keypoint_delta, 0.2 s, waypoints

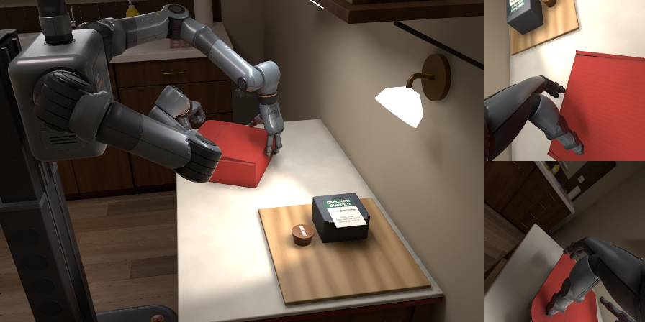R -171 638 1350, 27 94 20, 6 -22 97, 96, tips 16 -13 122, 29 106 123, 6 107 124, -13 40 67. L 46 663 1327, -27 84 47, -51 -54 67, 96, tips 17 13 122, 29 -106 123, 6 -107 125, -13 -40 66. Base. Camera 770, -1 49 87, 100 3 0

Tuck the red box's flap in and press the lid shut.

R490555497499501502499500501t503501501i499500500m500500501r500500500 L501500500t500500500i500500501m500500500r500500500 B500500500
